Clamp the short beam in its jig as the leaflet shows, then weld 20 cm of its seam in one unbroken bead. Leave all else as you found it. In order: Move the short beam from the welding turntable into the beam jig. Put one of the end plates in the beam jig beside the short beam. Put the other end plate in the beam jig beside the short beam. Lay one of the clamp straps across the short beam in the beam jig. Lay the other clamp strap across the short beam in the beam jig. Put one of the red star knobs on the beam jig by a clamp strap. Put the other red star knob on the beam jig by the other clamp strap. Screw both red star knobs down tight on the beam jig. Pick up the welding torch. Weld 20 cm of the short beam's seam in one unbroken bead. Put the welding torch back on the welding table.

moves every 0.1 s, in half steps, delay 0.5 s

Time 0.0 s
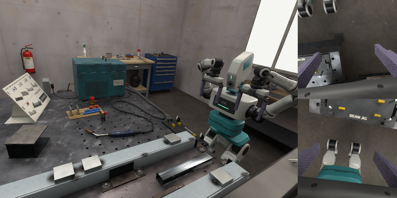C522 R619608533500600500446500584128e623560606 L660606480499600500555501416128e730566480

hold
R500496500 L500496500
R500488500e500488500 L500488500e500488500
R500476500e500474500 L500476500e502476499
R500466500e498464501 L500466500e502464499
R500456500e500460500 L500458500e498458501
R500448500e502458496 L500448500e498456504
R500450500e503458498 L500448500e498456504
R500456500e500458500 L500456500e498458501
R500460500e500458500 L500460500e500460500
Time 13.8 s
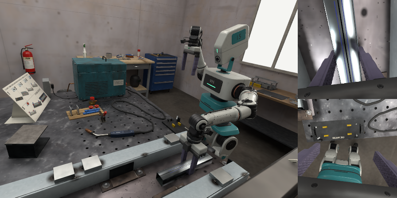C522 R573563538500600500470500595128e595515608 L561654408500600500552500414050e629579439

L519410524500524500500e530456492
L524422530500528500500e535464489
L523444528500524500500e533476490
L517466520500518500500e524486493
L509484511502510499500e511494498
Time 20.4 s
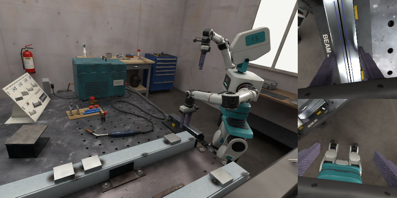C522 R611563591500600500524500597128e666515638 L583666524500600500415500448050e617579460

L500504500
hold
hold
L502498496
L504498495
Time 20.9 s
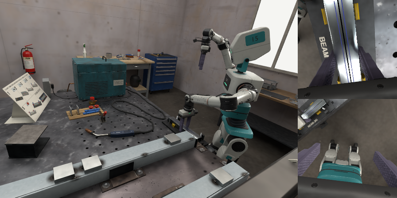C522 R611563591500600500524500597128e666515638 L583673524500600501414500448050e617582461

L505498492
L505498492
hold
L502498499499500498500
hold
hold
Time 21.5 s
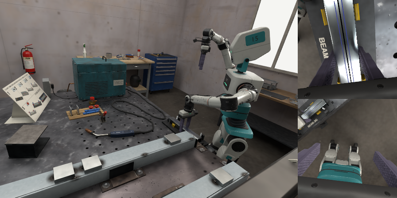C522 R611563591500600500524500597128e666515638 L583673524499600501414500448050e617582460

L502502499499500498516
hold
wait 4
L500496500
L500488500
L498470501
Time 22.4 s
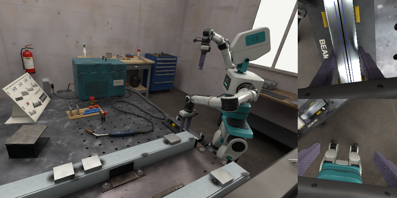C522 R611563591500600500524500597128e666515638 L584673523500600501414500448058e618582459

L497448499
L493428488499504503500
L485416474496508505500e519468484
L472416456494512506500
L461426437491516508500
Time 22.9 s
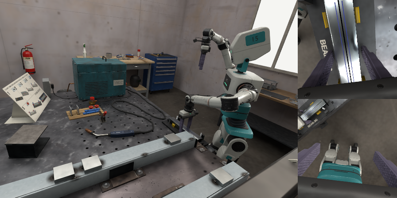C522 R611563591500600500524500597128e666515638 L584672523500600501414501448066e618582459

L452436419489518509500
L446440409487522510500
L445446403486524511500
L446450400483524510500
L448454396480522509500e527494482
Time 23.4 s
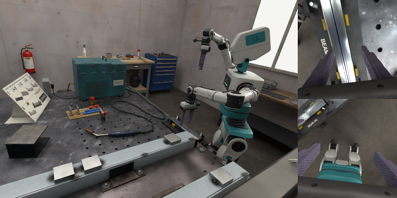C522 R611563591500600499524500597128e666515638 L580653517497600499412496453066e622575455

L450458392480522509500e522492487
L454464390479524508500
L456468386478524506500
L457470384476522507500
L459474380475522505500
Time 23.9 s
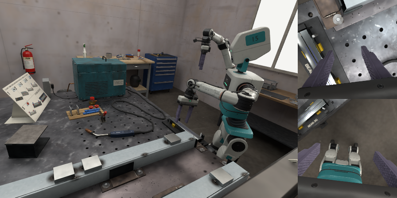C522 R611563591500600499524500597128e666515638 L564635490485598487404482476066e632574448

L463480378474522504500
L466486376473522502500
L471490376472522500500e510502494
L472494375472522500500e510500494
L477498374471520498500
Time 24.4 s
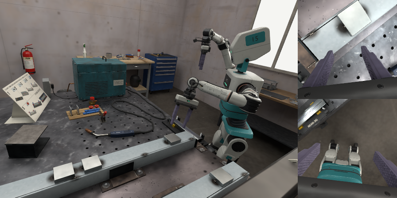C522 R611563591500600499524500597128e666515638 L552626459475593473403474502066e637575445

L482504378470518497500
L484508382470518497500
L487514380471518494500
L492518384473516493500
L493518397475514494500
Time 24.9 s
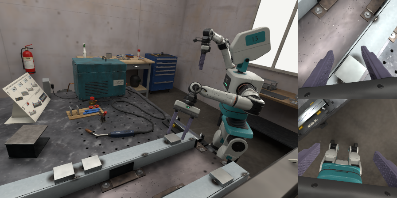C522 R611563591500600499524500597128e666515638 L544623428468586459406477525066e639575444

L495516421479510496500
L496514449485506497500
L495508473492504498500
hold
hold
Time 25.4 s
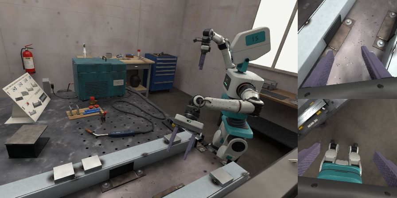C522 R611563591500600499524500597128e666515638 L541626392465574443411493545066e638578444

hold
hold
B500500497
B500500486
B500500472
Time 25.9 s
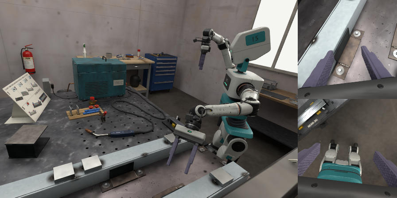C522 R611563591500600499524500597128e666515638 L540628382465570438413500550066e636579445

R499500503 L496498505 B500500458
B500500446
L498500504 B500500437
R501500502 B500500431
B500500429
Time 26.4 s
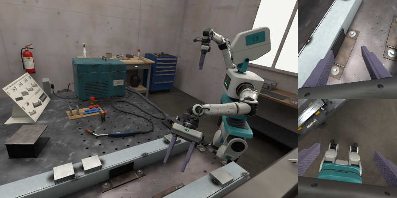C522 R612563594500600500528500596128e669515639 L532628389462570439415500553066e631579448

B500500430
L500500500 B500500435
B500500442
B500500452
L501500497 B500500464
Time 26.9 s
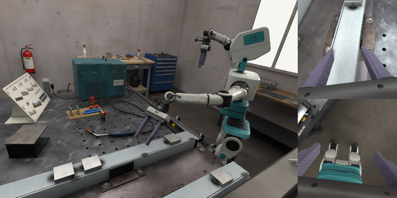C522 R621563615500600499550501586128e687515645 L494628435448570450431500572066e604579469

L502500496 B500500479
L501500495 B501500493
R498500497 L501500495 B505500500
B513500501
B521500501
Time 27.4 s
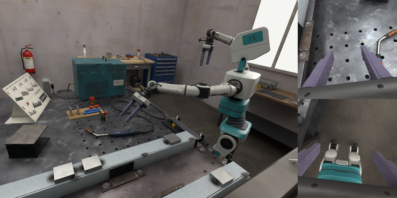C522 R632563631500600499567501574128e703515647 L471628480439570461447500584066e585579491

L496502505 B529500501
B536500501
B542500501
B548500501
B554500502
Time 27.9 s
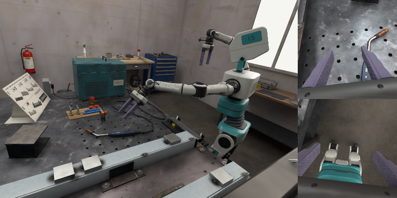C522 R629563634500600500568500574128e700515650 L467628485439570463448500585066e581579494

B559500502
B563500502
B566500502
B568500502
B569500502
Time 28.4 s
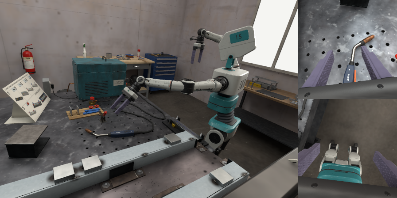C522 R613563648500600500567500574128e687515662 L451628499439570462447500585066e568579506

B570501502
B570501502
B568500502
B566500502
B563500502
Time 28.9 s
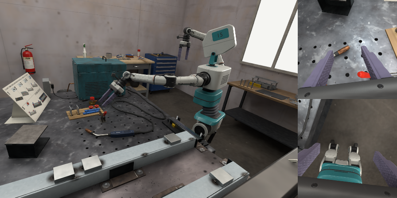C522 R583563675500600500567500574128e654515691 L422628524439570462447500585066e537579534

B560500502
B555500502
B550500502
B544500502
B537500501
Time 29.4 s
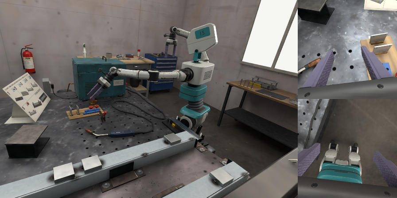C522 R557563697500600499566500575128e631515711 L398628544440570461446500584066e515579553

B530500501
B522500501
B515500500
hold
hold
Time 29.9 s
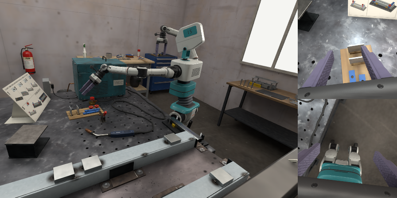C522 R534563716500600499566500575128e605515733 L376628562440570461445500584066e490579574

hold
hold
hold
hold
hold
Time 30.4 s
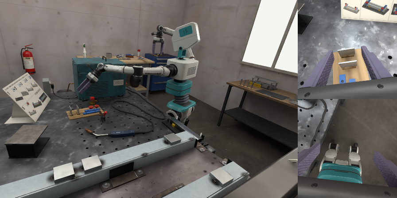C522 R529563720500600499566500575128e599515737 L370628567440570461445500584066e485579579

hold
R500506500 L500506500
R500520500e500518500 L500520500e500518500
R500534500e500536500 L500536500e500536500
R500546500e501544502 L500546500e500544500
R498552501e500542504 L500550500e500544500
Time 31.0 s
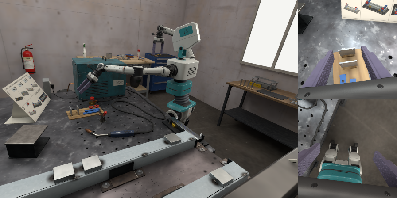C522 R529563720500600500566500575128e600515737 L371628566440570461445500584066e485579579

R500546500e499540503 L500544500e500542500
R500540500e500540500 L500540500e500540500
R500538500e499540498 L500538500e500540500
R500538500e499540498 L500540500e500540500
R500536500e499540498 L500536500e500538500
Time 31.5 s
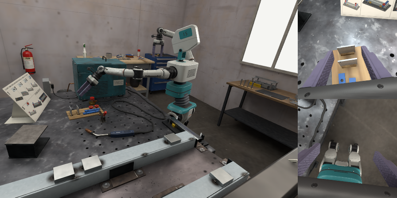C522 R529571720500600499566500575128e600524738 L371637566440570461445500584066e485588579

R500526500e499538494 L500526500e500536500
Re499522494
hold
hold
hold
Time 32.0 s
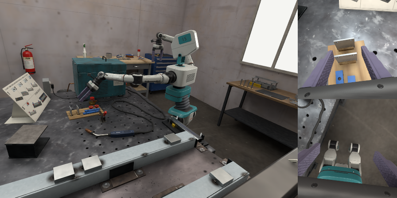C522 R529582720500600499566500575128e600532738 L371647566440570461445500584066e485596579

R500502500
L499504498500500500522
L495510491
L490520483
L486534476500498500500
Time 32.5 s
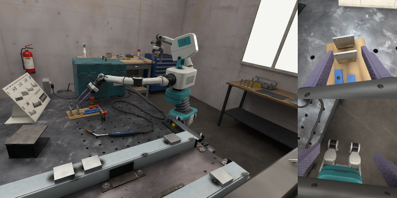C522 R529585720500600500566500575128e600537737 L371650566440570461445500584066e485601579

L483546475
L488546484
L493540492
L499526498
L500514500
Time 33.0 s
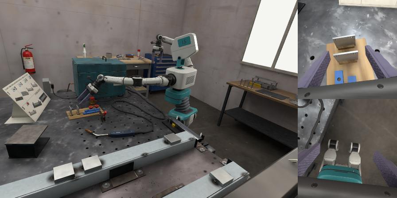C522 R529585720500600499566500575128e600537737 L370653564440570461445500584088e484602580

hold
hold
L500500500500500500466
hold
hold
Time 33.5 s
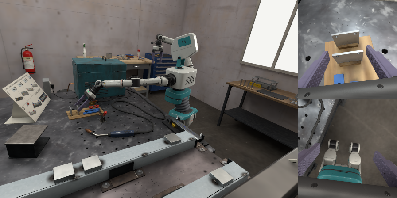C522 R529585720500600499566500575128e600537737 L367664561440570460444500583088e482605585

hold
hold
hold
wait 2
L500494500
L500486500
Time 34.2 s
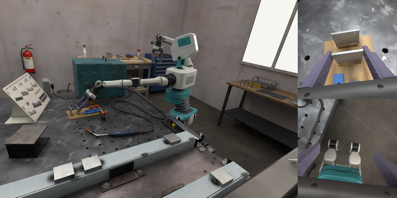C522 R529585720500600499566500575128e600537737 L367664561440570460444500583070e481605585

L501468502500498500500
L501452502503498501500
L508446502508492502500
L516450504516484504500
L527466510530474508500
L534484515541464511500
L540498513547458512500
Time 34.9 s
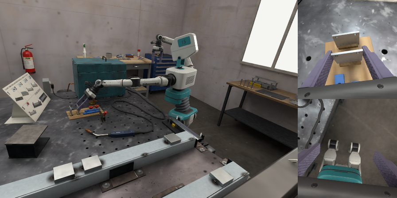C522 R529585720500600500566500575128e600537737 L367660561441570460444500583070e482604584

L542504517550454510500
L543506519549452508500
L543506521548452507500
L544506523548452507500
L544504523547450505500
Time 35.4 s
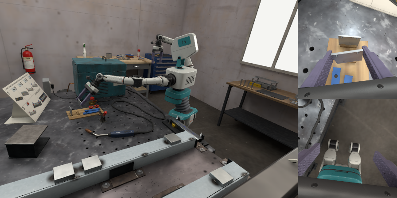C522 R529585720500600499566500575128e600537737 L372650563444575465430479568070e485601579

L544504523545450501500
L542504524545450501500
L542504524544450500500
L542502524545450497500
L543500526544448495500
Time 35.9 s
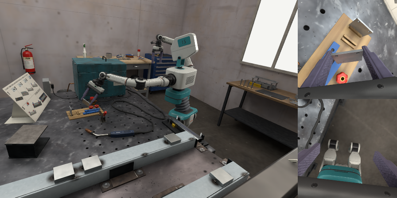C522 R529585720500600499566500575128e600537737 L386652569451585480413452509070e493603569

L543498526543446493500
L544498527543446493500e523514484
Re499502498 L542498528542446492500e522518482
L542498528542446489500e520516486
L542498528541446487500
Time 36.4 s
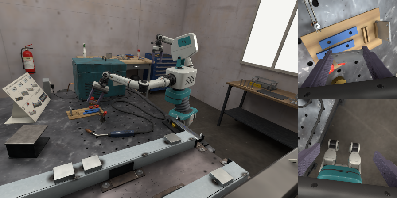C522 R529585720500600499566500575128e600537737 L396653574457590494421459454070e498605564

L542498528538446485500
L541496529538446485500
L541494529538448482500
L542494528537448480500
L541492529536448479500e520518491
